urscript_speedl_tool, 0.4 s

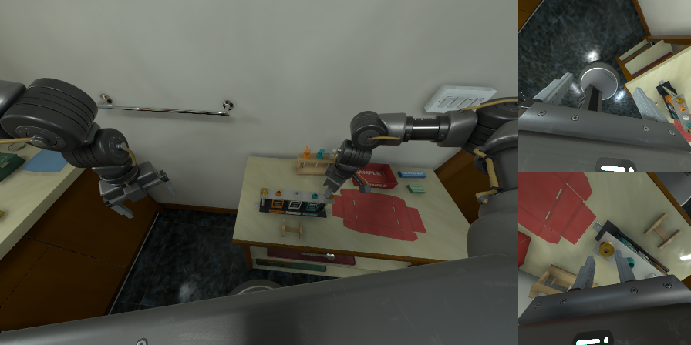R 277 573 359, 0 100 0, -72 0 -69, 36. L -304 436 238, 0 100 0, 81 0 58, 110. Camera 1539, 0 79 62, 100 0 0

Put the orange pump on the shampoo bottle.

speedl(in_tool([-0.230, -0.137, -0.050, 0.03, -0.14, 0.57]), a=5) # right
rq_move(134) # right
speedl(in_tool([0.000, 0.000, 0.000, 0.00, 0.00, 0.00]), a=5) # left
rq_move(0) # left
